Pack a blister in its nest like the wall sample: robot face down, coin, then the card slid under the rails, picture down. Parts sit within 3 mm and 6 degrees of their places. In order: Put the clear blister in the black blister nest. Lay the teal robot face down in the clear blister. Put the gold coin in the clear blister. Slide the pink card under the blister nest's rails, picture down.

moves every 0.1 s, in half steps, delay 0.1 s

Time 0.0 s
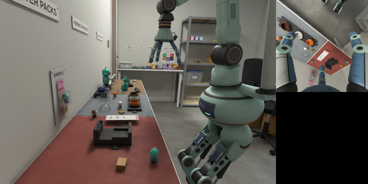C514 R531506454500600501520501402142t500418647i571541647m429541647e606403472

hold
B502503495
B506510484
B512518469
B517523459
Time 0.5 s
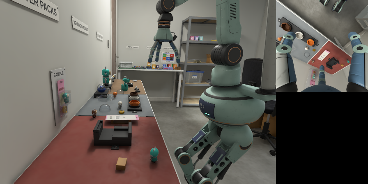C514 R530506455500600500517500401142t500418647i571541647m429541647e605403471

B519525456
B516523461
B511516471
B505507487
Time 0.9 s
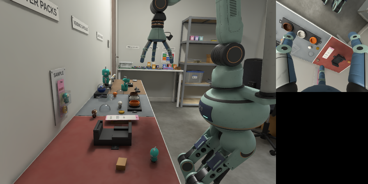C514 R521506453501600501504501400142t500418647i571541647m429541647e598403459

hold
hold
hold
hold
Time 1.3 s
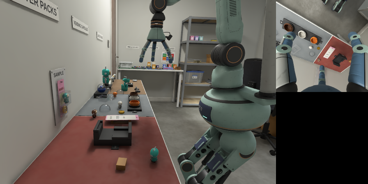C514 R522506454501600500504500400142t500418647i571541647m429541647e598403459

hold
hold
R484510509500520500500t500504500i496498500m504498500
R463522516500542503500t500512500i490494500m510494500
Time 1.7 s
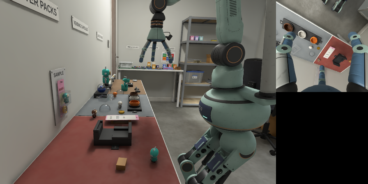C514 R520507454501600501498501400142t500419647i570540647m430540647e597404459

R443536523501564504500i490494500m510494500
R433544529501580504500t500509499i491495499m509495499
R427546532500586506500t500506500i491495500m509495500
R427546532498586507500t500506500i490495500m510495500
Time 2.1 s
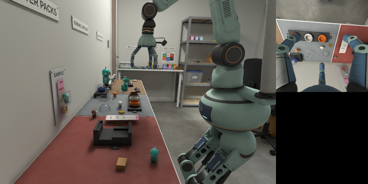C514 R509514459499600501453501412119t500432647i558533647m442533647e586406459

R427546532498586507500t500506500i490494500m510494500
R427546532498588507500t500507500i490494500m510494500
R427548532497588508500t500507500i496498500m504498500
R427548532497588508500t500508500i496498500m504498500
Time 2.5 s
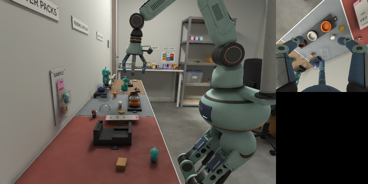C514 R493525466495600502409497459095t500440647i546527647m454527647e570413460

R427546532497586508500t500508500i497498500m503498500
R426546530494586508500t500499500i496497500m504498500
R427546532494588508500t500510499i482490497m518490497
R425546533494588508500t500503500i499500500m501499500
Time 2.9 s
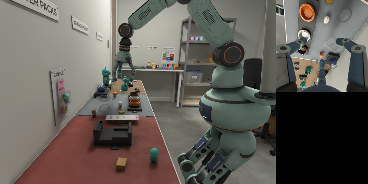C514 R475536474492600503405491531079t500447647i539522646m461523646e552426464

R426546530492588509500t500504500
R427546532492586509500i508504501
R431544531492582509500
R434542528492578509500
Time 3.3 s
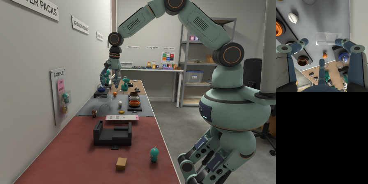C514 R459546482489599504444490582081t500451647i542524647m458524647e540439467

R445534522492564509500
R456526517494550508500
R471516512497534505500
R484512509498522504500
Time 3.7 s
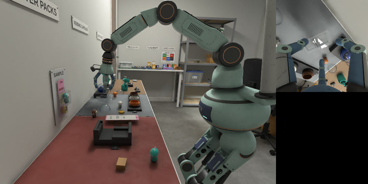C514 R449552486486599505480492598081t500451647i542524647m458524647e534449470

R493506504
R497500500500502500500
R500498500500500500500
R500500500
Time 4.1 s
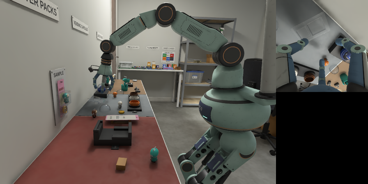C514 R448553486485599506485492599081t500451647i542524647m458524647e533450470

hold
hold
R499500498504478499500
R498500494510456499500
R495498491513434499500
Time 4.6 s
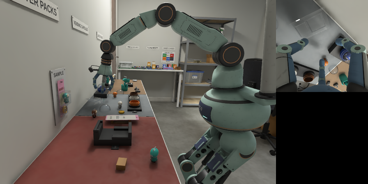C514 R448553486485599506474490596081t500451647i542524647m458524647e533450469

R495498491516420500500
R495498491517416498500
R494500490519414497500
R494500490520414499500
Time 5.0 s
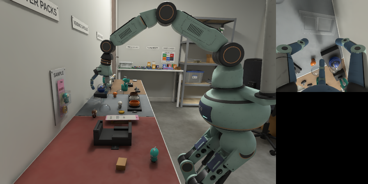C514 R447553484482598508431482570081t500451647i542524647m458524647e534449468

R495500491521414497500
R496498490521414497500
R494498490520416496500
R495498491523416496500
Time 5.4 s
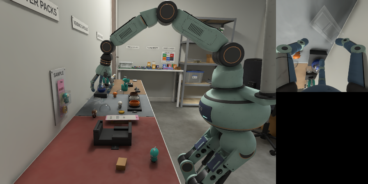C514 R445553482478597510403478503081t500451647i542524647m458524647e534448466

R495498491524416495500
R494498490524416495500
R494498490524416495500
R495498491524416495500
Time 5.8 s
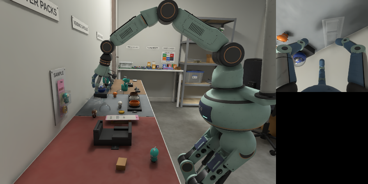C514 R444552480476596512420487442081t500451647i542524647m458524647e534447465

R495498491526416493500
R495500491526416493500
R495500488527416492500
R495500488527418492500
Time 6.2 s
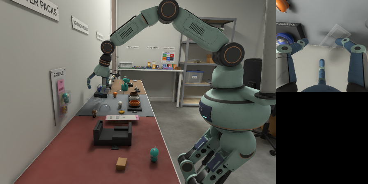C514 R443552478472595514470505405081t500451647i542524647m458524647e534447463

R494500490527418492500
R495498491529418493500
R495498491530418492500
R495498491530420492500
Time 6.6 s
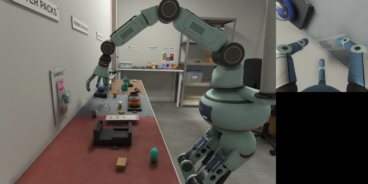C514 R442552476470594515524523406081t500451647i542524647m458524647e535446462

R495500491529424491500
R495500491525434492500
R496500493522446494500
R497500497514464495500
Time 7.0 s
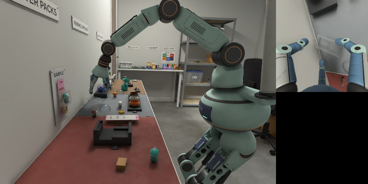C514 R440551474467593517574537444081t500451647i542524647m458524647e535446461

R499498498510478496500
R500500500504490499500
hold
hold
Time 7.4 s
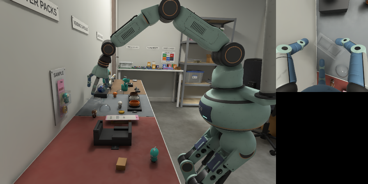C514 R440551474466592517582538458081t500451647i542524647m458524647e535446460

hold
R494518500
R489536499
R487544501
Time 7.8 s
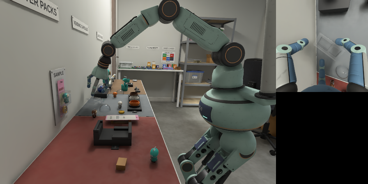C514 R439555474466592517582538457081t500451647i542524647m458524647e533449460

R489540499
R494530500
R497520500
R497508500
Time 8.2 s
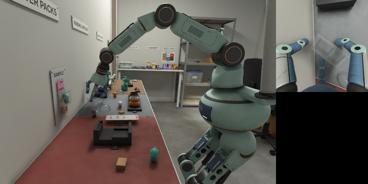C514 R437562474466592517582538457081t500451647i542524647m458524647e531454460

hold
hold
hold
R500502500502500499500t500512500i490494500m510494500
hold
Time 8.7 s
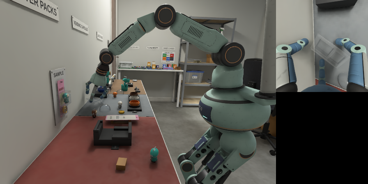C514 R437562474466592517582538457081t500452647i542524647m458524647e530454460

R502502499t500512500i489494500m511494500
Rt500501499i498499499m502499499
Rt500501499i495499498m505498498
hold
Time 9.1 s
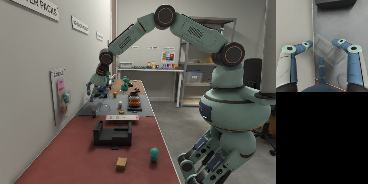C514 R437562473466592518582538458062t500463646i535519646m465519647e530455460

Ri495499499
hold
hold
hold
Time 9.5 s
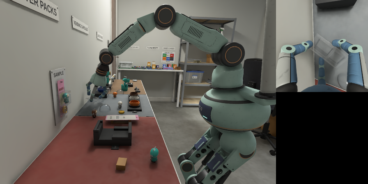C514 R437562473466592518582538458060t500464646i535519646m466518646e530455460

R513474499
R526446493497506500500
R536428468490524498500
R544426441483544496500
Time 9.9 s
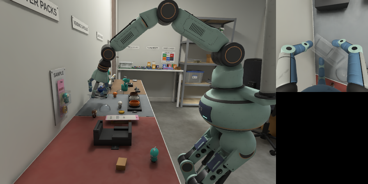C514 R441555472467593518580537454060t500464646i535519646m466518646e533449460

R547442417480562496500
R548464400479574494500
R546482391478580493500
R546492388479584491500
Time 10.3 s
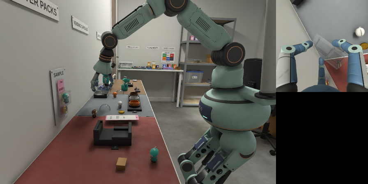C514 R452544451479596517544525413060t500464646i535519646m466518646e540440450

R546498388482584492500
R546500388486584493500
R546500388491586492500
R547502390492584491500
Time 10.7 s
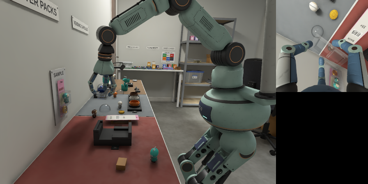C514 R463543427494599516484515402060t500464646i534519646m466518646e540442440

R547502390495584491500
R547500390498586491500
R547502390502586490500
R546504394505584490500
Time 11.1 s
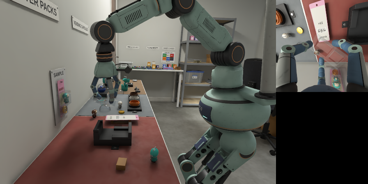C514 R472544406508599514435516426060t500464646i534519646m466518646e540446431

R544508395508582491500
R542510402511576491500
R536514416512566492500
R529514433510552494500
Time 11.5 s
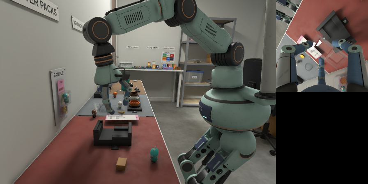C514 R481545384522597513406524475060t500464646i534519646m466518646e539457420

R520512453506536495500
R513508473503522497500
R505504488502510499500
hold
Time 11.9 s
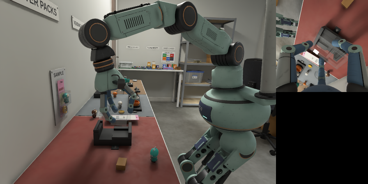C514 R485547375527595512404528500060t500464646i534519646m466518646e539465413

R500500500
hold
hold
hold
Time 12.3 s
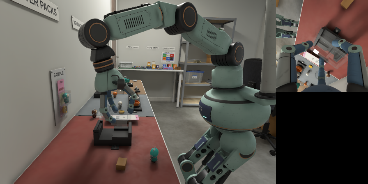C514 R485547375528595512404528500060t500464646i534519646m466518646e539466413

hold
R500510503500502500500
R501522504498502501500
R501526504
R498522501
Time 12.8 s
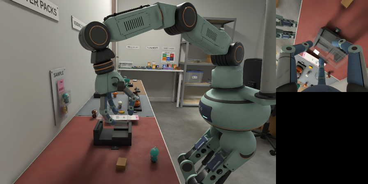C514 R486551375527596511404527501060t500464646i534519646m466518646e538466414

R500518500
R500514497
R500508494
R501504492
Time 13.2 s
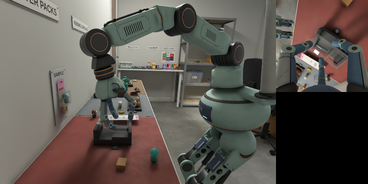C514 R485554375527596511404527501060t500464646i534519646m466518646e538468413

R502502496
R502504499497500500500
R501504504493500501500
R502504509489500499500
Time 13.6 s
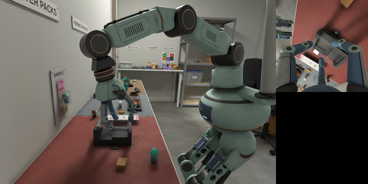C514 R486555374527596510404527500060t500464646i534518646m466518646e538466414

R504504507487498501500
R502504506489498499500
R501504504492500494500
R497504503495500488500
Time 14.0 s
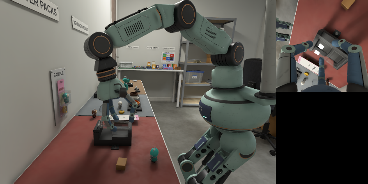C514 R487556375527596503404527497060t500464646i534518646m466518646e538463416

R494506500499500487500
R497508500501500486500
R497506500501500489500
R496504501500500494500
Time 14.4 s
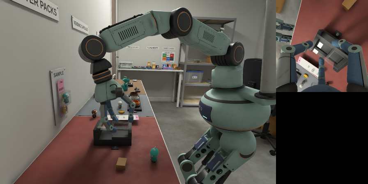C514 R486557375537593501407537497060t500464646i534518646m466518646e534473416

R498502501500500497500
hold
hold
hold
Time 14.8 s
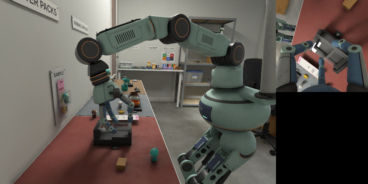C514 R486557376539592501408539497060t500464646i534518646m466518646e534475416

hold
Rt500499500i497500500m503500500
Rt500495500i501502500m499503500
Rt500491501i505504501m495505501
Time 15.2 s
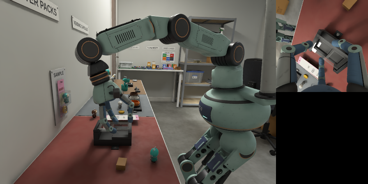C514 R486557376539592501408539497061t500463646i535519646m466518646e534475416

Rt500491501i506505501m494505501
Ri505504500
Rm497502500
hold
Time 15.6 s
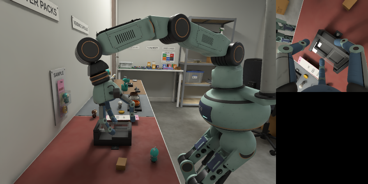C514 R486557376539592501408539497076t500454647i540523647m460523647e534475416

hold
R500496500
R500488500
R500476500
R500464500
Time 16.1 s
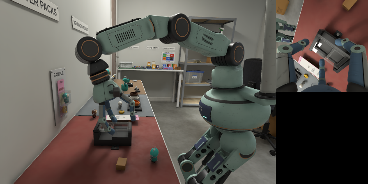C514 R486555376539592501408539497079t500453647i541524646m459524647e534473416

R500464500
R500474500
R500484500
hold
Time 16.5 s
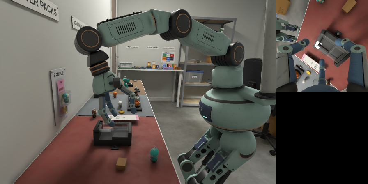C514 R486549376539592501408539497079t500453647i541524646m459524647e535470417

hold
R503500497498496501500t500501500i499499500m501499500
R517492486496480511500t500512500i490494500m510494500
R533484471496462522500
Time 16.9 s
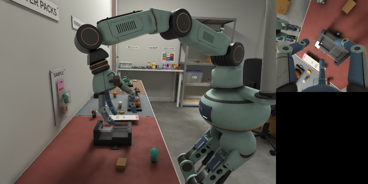C514 R486548375537593501407537494077t500454647i540523647m460523647e537466416

R551480458496442532500t500513500i490494500m511494500
R562484449499428538500t500506500i490494500m510494500
R566490445504422541500t500506500i496497500m505497500
R566496445510420539500t500504500i496497500m505497500
